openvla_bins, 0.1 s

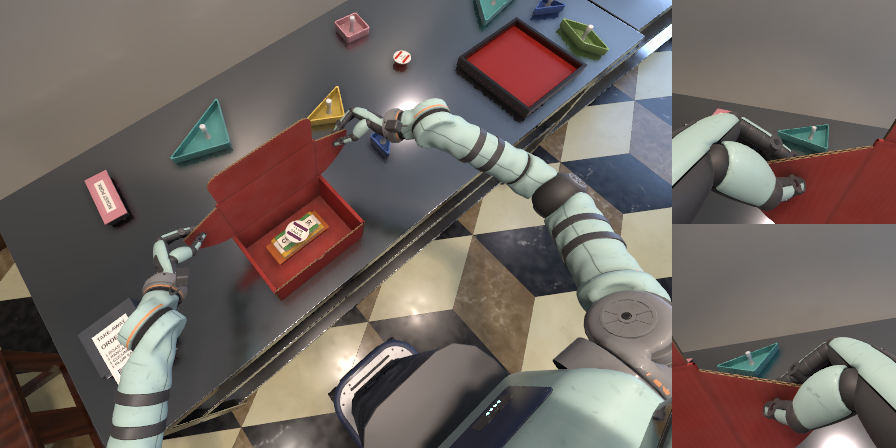R -2 -179 754, -77 52 37, -40 -84 36, 0, tips 12 33 104, 18 42 105, 4 45 105. L -261 20 674, 48 -44 76, 83 51 -23, 0, tips 13 -32 104, 23 -41 105, 4 -44 105. Base. Camera 826, -1 -38 -92

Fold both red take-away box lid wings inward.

130 130 127 128 131 135 0 128 128 128 128 128 128 128 128 128 130 130 127 129 125 121 0 128 128 128 128 128 128 128 128 128 128 128 128
